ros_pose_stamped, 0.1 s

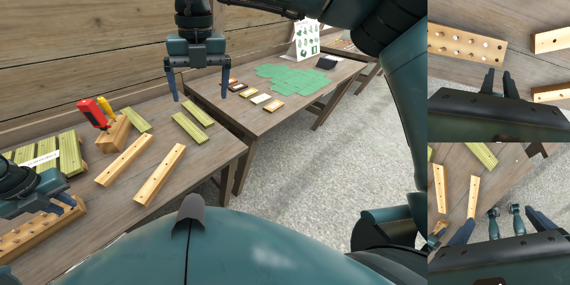R 444 -17 317, 0 0 -100, 0 -100 0, 110. L 298 386 84, 0 0 -100, 58 -81 0, 20. Base. Camera 108 -10 499, 67 -8 -73, -12 -99 0
right_pose: {position: {x: 0.4441, y: -0.0166, z: 0.3171}, orientation: {x: -1.000, y: 0.000, z: 0.000, w: 0.001}}
right_gripper: {position: 0.1100}
left_pose: {position: {x: 0.2979, y: 0.3858, z: 0.0841}, orientation: {x: 0.952, y: 0.307, z: 0.000, w: 0.001}}
left_gripper: {position: 0.0200}
base: {forward: 0.0000, left: 0.0000, turn_left: 0.000}

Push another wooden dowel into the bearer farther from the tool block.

right_pose: {position: {x: 0.4442, y: -0.0166, z: 0.3168}, orientation: {x: -1.000, y: 0.000, z: 0.000, w: 0.000}}
left_pose: {position: {x: 0.2811, y: 0.4270, z: 0.0862}, orientation: {x: 0.952, y: 0.307, z: 0.000, w: -0.004}}
base: {forward: 0.0000, left: 0.0001, turn_left: 0.000}
